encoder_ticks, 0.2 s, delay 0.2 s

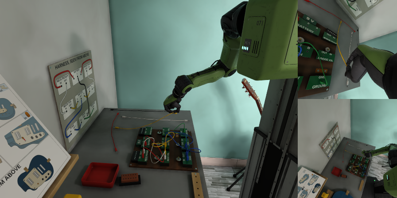R joints -33 42 125 -91 59, 234 -396 930, -36 -16 -92, 71 -69 -15, 0, tips 15 40 106, 19 52 109, 7 45 62, -10 43 55. Torso joints 865. Base. Camera 522 524 1412, -14 -91 -38, -99 16 -2
1671,2521,3472,1016,2725,0,15,40,106,19,52,109,7,45,62,-10,43,55,865,0,0,2048

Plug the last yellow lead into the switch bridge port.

1590,2584,3518,1220,2794,0,19,52,99,21,40,100,7,45,62,-10,43,55,865,0,0,2048
